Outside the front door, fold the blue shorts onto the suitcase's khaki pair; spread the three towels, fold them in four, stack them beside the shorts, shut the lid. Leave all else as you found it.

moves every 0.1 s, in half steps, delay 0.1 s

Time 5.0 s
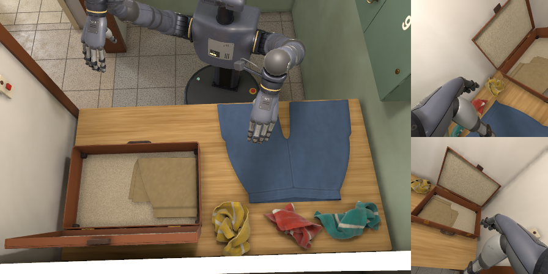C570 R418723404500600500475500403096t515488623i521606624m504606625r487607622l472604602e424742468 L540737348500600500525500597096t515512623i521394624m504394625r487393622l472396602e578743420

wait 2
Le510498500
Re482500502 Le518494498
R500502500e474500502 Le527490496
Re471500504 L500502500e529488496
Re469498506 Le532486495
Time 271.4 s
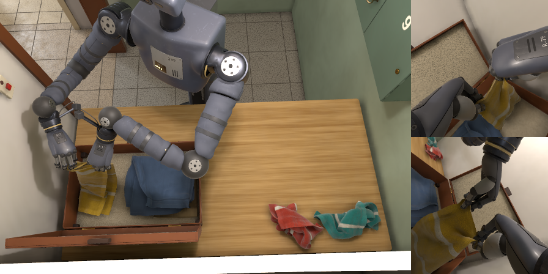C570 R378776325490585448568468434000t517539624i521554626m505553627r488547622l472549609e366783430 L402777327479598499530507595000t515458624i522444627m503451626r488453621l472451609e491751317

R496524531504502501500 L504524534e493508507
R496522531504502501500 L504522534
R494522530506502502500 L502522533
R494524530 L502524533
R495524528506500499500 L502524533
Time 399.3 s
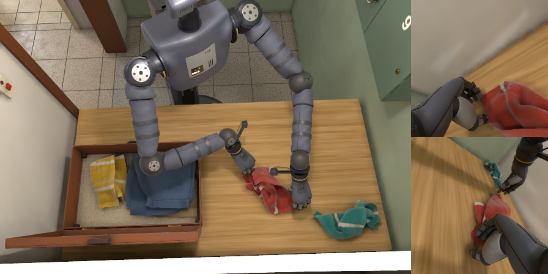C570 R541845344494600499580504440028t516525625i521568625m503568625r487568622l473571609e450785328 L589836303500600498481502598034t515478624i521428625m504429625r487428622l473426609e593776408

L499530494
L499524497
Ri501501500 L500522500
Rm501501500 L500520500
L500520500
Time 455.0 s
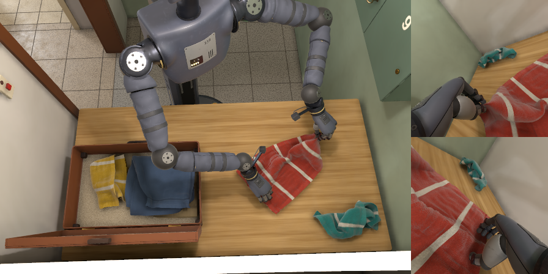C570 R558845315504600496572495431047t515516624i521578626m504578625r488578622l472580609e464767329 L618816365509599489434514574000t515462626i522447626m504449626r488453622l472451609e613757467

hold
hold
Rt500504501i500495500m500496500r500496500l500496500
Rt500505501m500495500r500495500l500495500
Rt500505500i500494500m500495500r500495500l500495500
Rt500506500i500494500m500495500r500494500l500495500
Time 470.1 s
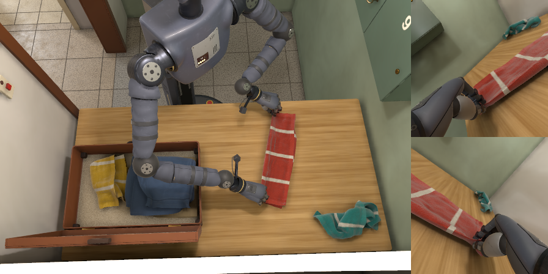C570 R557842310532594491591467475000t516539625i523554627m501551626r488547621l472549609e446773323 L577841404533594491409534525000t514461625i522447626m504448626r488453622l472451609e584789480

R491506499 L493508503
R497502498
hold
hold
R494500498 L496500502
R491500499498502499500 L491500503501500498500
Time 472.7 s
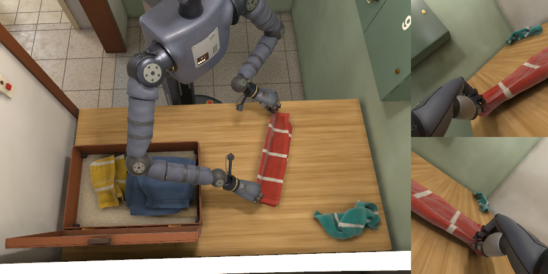C570 R553839311535593490590464475000t516539625i523554627m501551626r488547621l472549609e439775325 L576832404538592489411539524000t514461625i522447626m504448626r488453622l472451609e576794485

R511484495 L527464492499502494500e492502512
R512484496 L527466492497502493500
R515484496501500503500 L530466491498500492500
R515486496 L532466488500500493500
R516486494 L532466488500500493500
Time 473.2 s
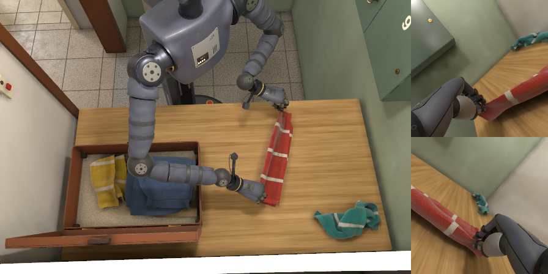C570 R556835310534594491590465475000t516539625i523554627m501551626r488547621l472549609e442772323 L583823401543590488414544524000t514461625i522447626m504448626r488453622l472451609e575794487

R515486496 L531466490498500492500
R514484497 L531466490497500493500
R512486496 L531468490497502493500
R513486495 L531466490498502492500
R513486495 L531468490498500492500
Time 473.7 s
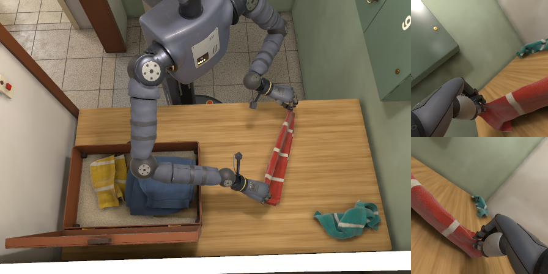C570 R560832309534594491590465475000t516539625i523554627m501551626r488547621l472549609e445770321 L591814398548587486416550523000t514461625i522447626m504448626r488453622l472451609e579791485

R511488495 L526474491499500494500
R508492496499500502500 L519480493
L509488497499500497500
L504494501
L502498501
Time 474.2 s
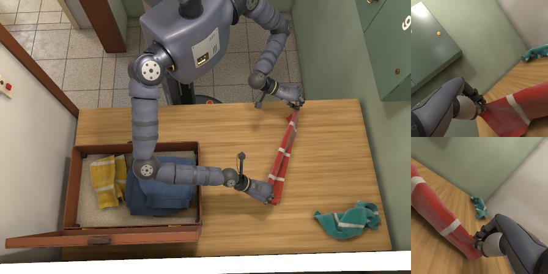C570 R562830309533594491591466475000t516539625i523554627m501551626r488547621l472549609e448768320 L596809397551585486418553522000t514461625i522447626m504448626r488453622l472451609e582790484

hold
hold
hold
hold
hold
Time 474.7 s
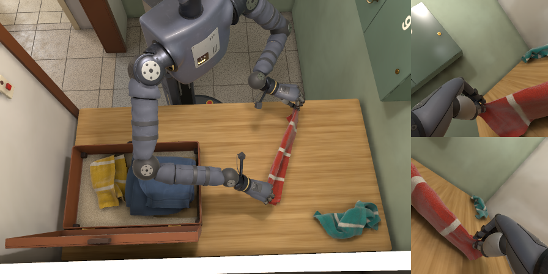C570 R562830309533594491591466475000t516539625i523554627m501551626r488547621l472549609e448768320 L596809397551585486418553522000t514461625i522447626m504448626r488453622l472451609e582790484

hold
hold
hold
hold
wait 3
L501504503499506497500e509488511
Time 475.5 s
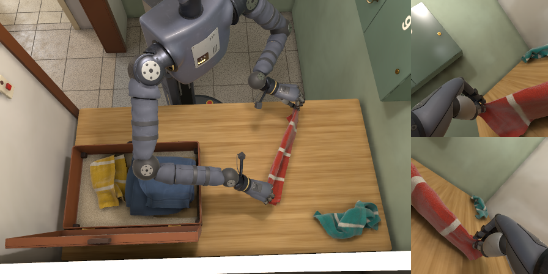C570 R562830309533594491591466475000t516539625i523554627m501551626r488547621l472549609e448768320 L596809397551585486418553522000t514461625i522447626m504448626r488453622l472451609e582790484

L499508504497514493500
L498510506495520489500
L496514509493526488500
L496516509492528487500
L496518509492528487500
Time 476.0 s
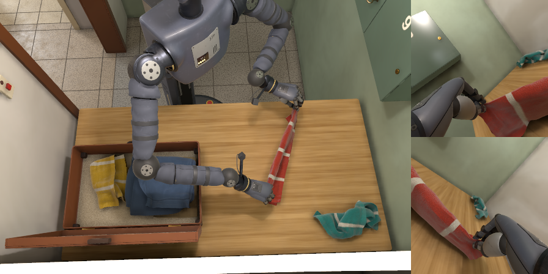C570 R562830309533594491591466475000t516539625i523554627m501551626r488547621l472549609e448768320 L595811397554581476425559531000t514461625i522447627m504449626r488453622l472451609e584785491

L494518508493530486500
R499502497 L494518508493530486500
L496518509492530487500
L496518509493528488500
R500500500 L497514508495524489500
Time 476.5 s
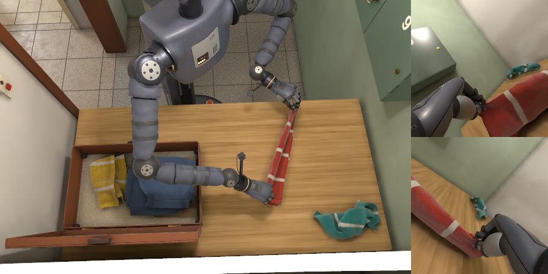C570 R562830308533594491591466475000t516539625i523554627m501551626r488547621l472549609e448768320 L594815399554571456443570543000t515461625i522447627m504449626r488453622l472451609e587777502

L498512506496518492500
hold
L499502502
hold
hold
hold
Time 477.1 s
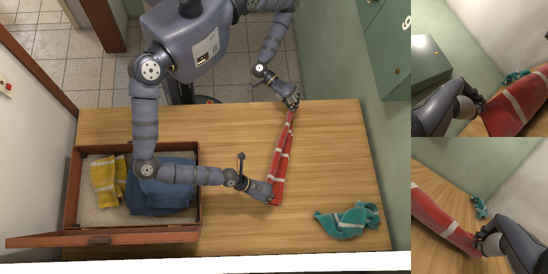C570 R562830309533594491591466475000t516539625i523554627m501551626r488547621l472549609e448768320 L593817399552567447453574547000t515461625i522447627m504449626r488453622l472451609e588774505

L496498502
R498500499 L493494503501498498500
L489490502500496500500e502504494
L486486503500494500500
R498500499 L484486502500494500500
L484486502500494500500
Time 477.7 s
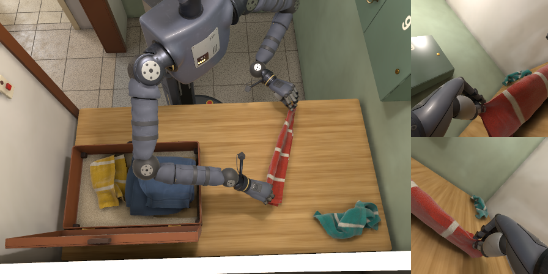C570 R562830309533594491591466475000t516539625i523554627m501551626r488547621l472549609e448769320 L591815400554567448452574546000t515461625i522447627m504449626r488453622l472451609e588775504

R497500501 L488488504
L491492503500496500500
R498500499 L494496501
hold
hold
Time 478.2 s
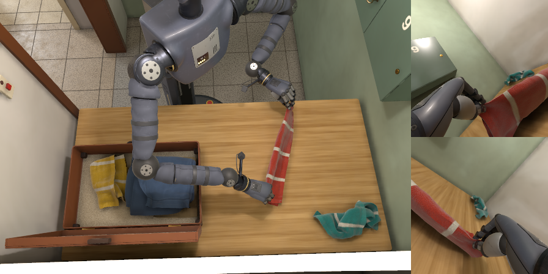C570 R562830309533594491591466475000t516539625i523554627m501551626r488547621l472549609e447769320 L588813400555567451450574544000t515461625i522447627m504449626r488453622l472451609e587777503

hold
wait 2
R503498507 L506494506502500501500
R506498516 L513490513505498503500
R510498528 L520484523507496507500
R514498536 L524482528508494510500
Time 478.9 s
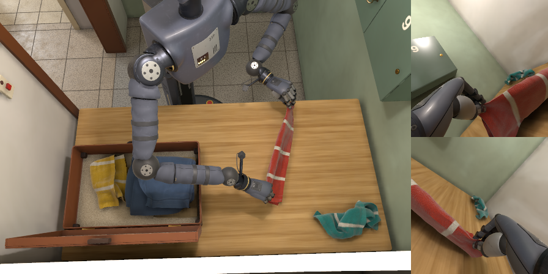C570 R562830310533594491591466475000t516539625i523554627m501551626r488547621l472549609e448769320 L589812401555569452448573545000t515461625i522447627m504449626r488453622l472451609e587775504

R515496539 L525480531508492510500
R515496539 L525482531509494508500
R513496538e510512509 L524486533507496507500
R512498539e510512509 L523492535504496505500
R513500542 L523496537502496504500
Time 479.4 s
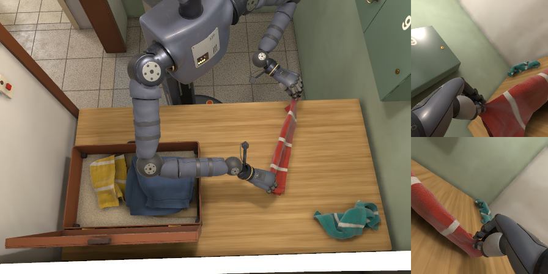C570 R566829320533594491591466475000t516539625i523554627m501551626r488547621l472549609e450774323 L596808410551576460440565547000t515461625i522447627m504448626r488453622l472451609e591765511

R514500541 L522500539502498504500
R512500539 L519500539503498502500
R511502541 L519502539503498502500
R511500541 L519502539502498504500
R512500539 L519504539502498504500
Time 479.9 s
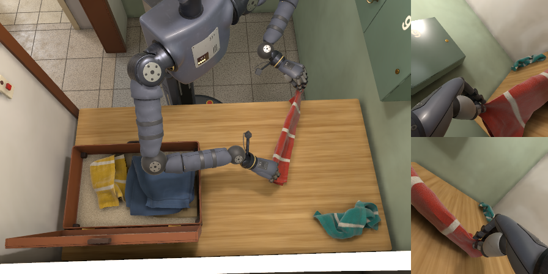C570 R569829332533594491591466475000t516539625i523554627m501551626r488547621l472549609e453779327 L602808420549579463437562547000t515461625i522447626m504448626r488453622l472451609e593753517

R510500536 L516504537503498502500
R509500533 L513508535503498502500
R505504525 L505518528
R500508517 L497526522
R497510508 L492532516
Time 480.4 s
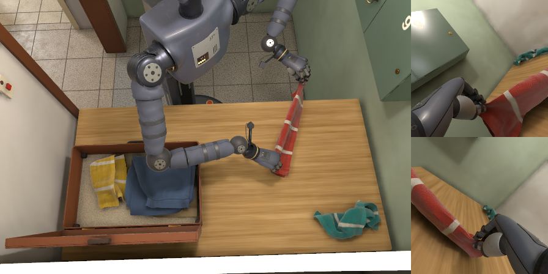C570 R572830341533594491591466475000t516539625i523554627m501551626r488547621l472549609e456783331 L605811429548581465435559547000t515461625i522447626m504448626r488453622l472451609e594744520

R496510502 L487536513
R494512501 L483538510
R493512500 L482538509502498501500
R493514500 L479536510502498504500
R493514500e496500499 L477534509504498505500
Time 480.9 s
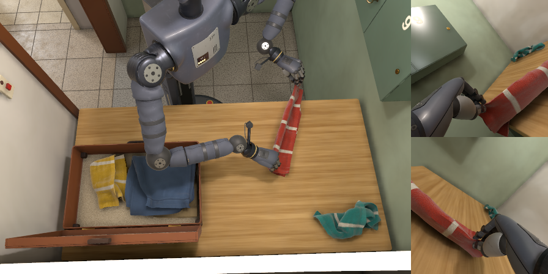C570 R571833342533594491591466475000t516539625i523554627m501551626r488547621l472549609e455785333 L602820433548581466434559547000t515461625i522447626m504448626r488453622l472451609e592750520

R494514501 L477534509504498505500
R494516498 L477534509504498505500e496522492
R493516500 L476534508504498505500
R491516499 L474532507506500506500
R491516499 L474534507506500509500
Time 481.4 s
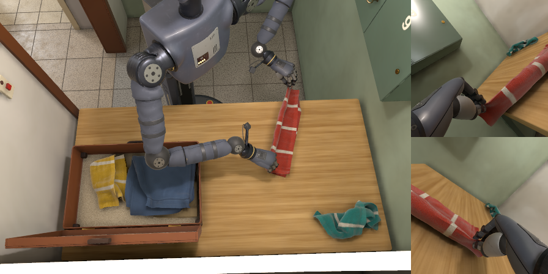C570 R569837343533594491591466475000t516539625i523554627m501551626r488547621l472549609e454786334 L595830435545584469431554547000t515461625i522447626m504448626r488453622l472451609e590756519

R489514498 L473534504506498509500
R489516498 L473532504506498509500
R491516496 L474530502504498508500
R492514497 L479526503506498506500
R494508498 L484518502
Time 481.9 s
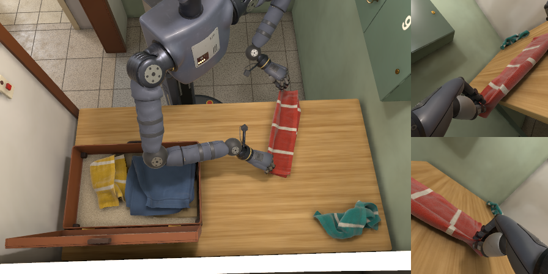C570 R567841342533594491591466475000t516539625i523554627m501551626r488547621l472549609e452787335 L588839436538589474426546549000t515461625i522447626m504448626r488453622l472451609e587763518

R497504498 L492508502503500502500
R498502499
hold
L502500501
L500500500
R499500494 L495500497
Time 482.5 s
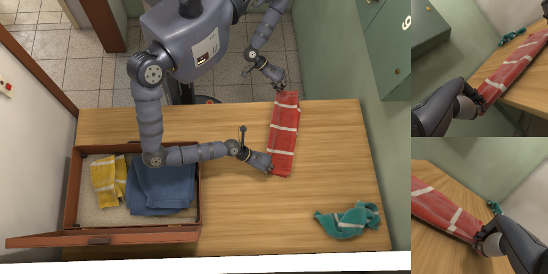C570 R566842342533594491591466475000t516539625i523554627m501551626r488547621l472549609e451787336 L586841436537590476425544550000t515461625i522447626m504448626r488453622l472451609e586765517

R496500488500498500500 L488498492
R493500481500496500500 L480498487500498500500
R490500476500496500500 L473498482500496500500
R489498473500494500500 L470498480
R491498474500494500500 L471498478500498500500
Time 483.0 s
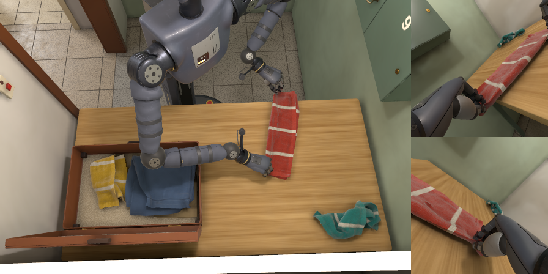C570 R565842339533594491591466477000t516539625i523554627m501551626r488547621l472549609e450785334 L582841434537590476424544549000t515461625i522447626m504448626r488453622l472451609e584769516

R492500473500494500500 L474498478500498500500
R493500471500494500500 L478500475500496500500e489530481
R492500468 L480500472e491530477
R495500465500498500500 L484502470502496501500
R495500465 L487502469501496503500
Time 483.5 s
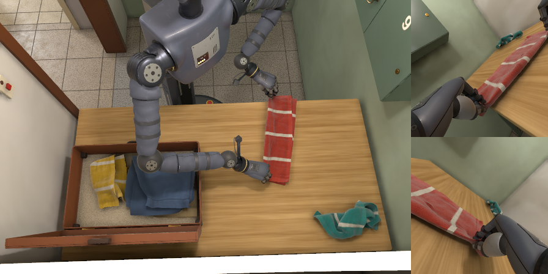C570 R562842332534594493592466481000t516539625i523554627m501551626r488547621l472549609e448781329 L575841427538590477423544547000t515461625i522447626m504448626r488453622l472451609e580777511

R496500463500498500500 L488502468501496503500
R496500463 L489502466502496501500
R496500463500498500500 L489502466502496501500
R496500463 L491502467502496501500
R496500463500498500500 L490502469501496503500
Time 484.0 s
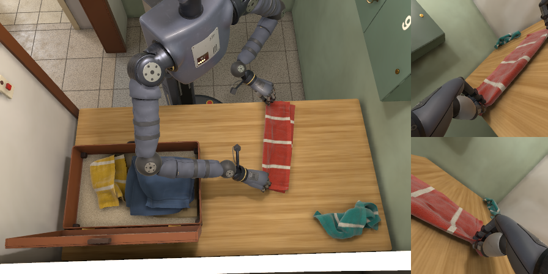C570 R561843323534594494592466483000t516539625i523554627m501551626r488547621l472549609e448776325 L572842418537591480421542544000t515461625i522447626m504448626r488453622l472451609e576785505

R496502471 L491502474
R497500479 L493502481502498501500
R498498489
R499498494
hold
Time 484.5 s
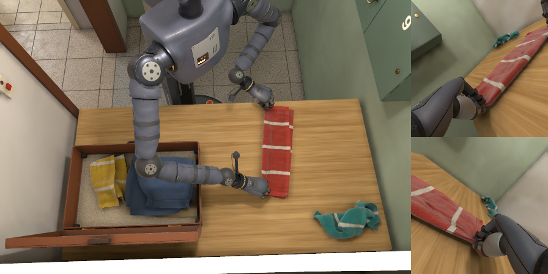C570 R560843316534594495592466484000t516539625i523554627m501551626r488547621l472549609e449772322 L570842412536591481419541542000t515461625i522447626m504448626r488453622l472451609e573790500

L500500500
Rt505547471i495470484 Lt507453471i496529485m501514492r500499500
R498500499t503535482i496479491m503492495r499505501l499505501 L498500503t505465482i497519491m500507495r499494500l499495501
R496498499t500508495i498500498m503508500r499511501l499512501 L495498504t502491495i499500498m500494498r499490500l499488501
R493498500t499489499i498508498m502515500r499519501l499520501 L494498506t500511499i499486500m501487500r500481500l499481501
R493498500500498500500t498485499i499515499m502514499r500515500l500514500 L492498504t500515499i499486499m501485500l500486500
